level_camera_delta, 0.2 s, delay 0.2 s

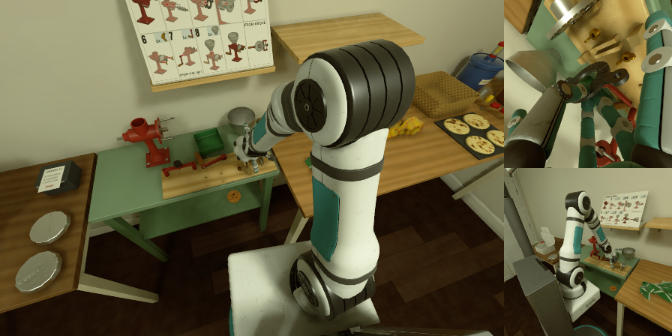R -35 669 579, -20 79 59, -95 -1 -31, 1, tips 0 -8 147, 98 -32 141, 5 7 149, -6 7 147, -100 -32 139. Base. Head -9 54. Camera 789, 0 81 59, 100 0 0

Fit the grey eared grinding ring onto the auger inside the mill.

R478491508495497503530t500531475i494502503m479471472r518477477l510503506
